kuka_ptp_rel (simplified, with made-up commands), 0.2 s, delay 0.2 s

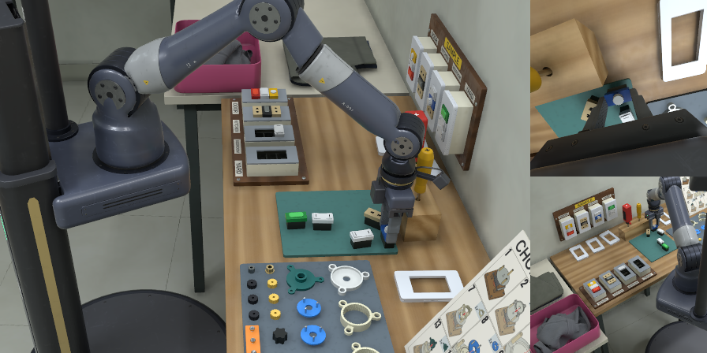R joints 44 62 62 0 56 -22, 468 -394 45, -1 1 -100, -38 -93 0, 43. Torso joints 532. Base. Camera -271 -1237 943, 38 72 -58, 89 -46 2

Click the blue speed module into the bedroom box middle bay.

PTP_REL {A1 -0.95, A2 -4.55, A3 3.17, A4 0.01, A5 1.38, A6 0.94}
GRIP(32.7)
